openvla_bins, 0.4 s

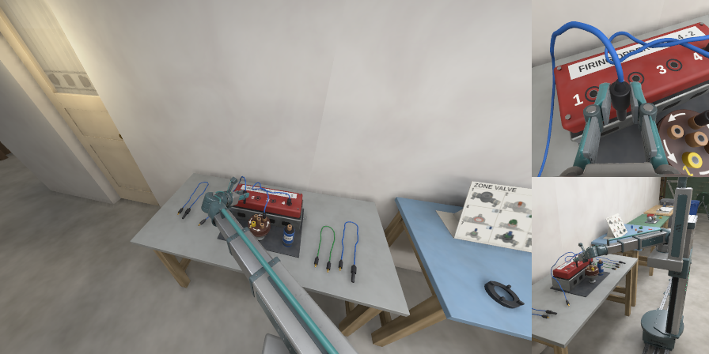R -115 90 938, 49 -8 87, 83 36 -44, 22. Base. Camera 901, 0 -78 -62

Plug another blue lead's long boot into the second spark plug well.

164 113 148 144 140 123 0 128 128 128
